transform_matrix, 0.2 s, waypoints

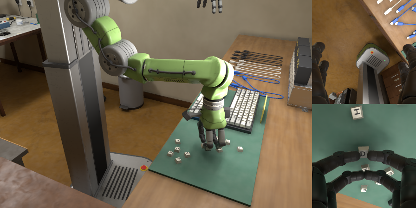R 477 -285 839, 5 1 -100, -31 95 -1, 9, tips 18 -13 131, 18 13 131, -18 6 130, -18 -7 130. L 424 476 1116, 0 0 -100, 56 -83 0, 126, tips 18 74 147, 18 -74 147, -18 -74 147, -18 74 147. Base. Camera 429 -938 1378, -17 84 -52, 98 20 0
right matrix: -0.948 -0.314 0.054 0.477 -0.314 0.949 0.007 -0.285 -0.053 -0.011 -0.999 0.839; gripper: 0.009; thumb: 0.018 -0.013 0.131; index: 0.018 0.013 0.131; middle: -0.018 0.006 0.130; ring: -0.018 -0.007 0.130
left matrix: 0.825 0.565 0.002 0.424 0.565 -0.825 0.001 0.476 0.002 0.001 -1.000 1.116; gripper: 0.126; thumb: 0.018 0.074 0.147; index: 0.018 -0.074 0.147; middle: -0.018 -0.074 0.147; ring: -0.018 0.074 0.147
base: 0.000 0.000 0.000

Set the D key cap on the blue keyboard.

right matrix: -0.879 -0.474 0.048 0.477 -0.473 0.881 0.024 -0.256 -0.054 -0.002 -0.999 0.841; gripper: 0.000; thumb: 0.018 -0.009 0.129; index: 0.018 0.008 0.128; middle: -0.018 0.002 0.128; ring: -0.018 -0.004 0.128
left matrix: 0.825 0.565 0.002 0.424 0.565 -0.825 0.000 0.476 0.002 0.001 -1.000 1.116
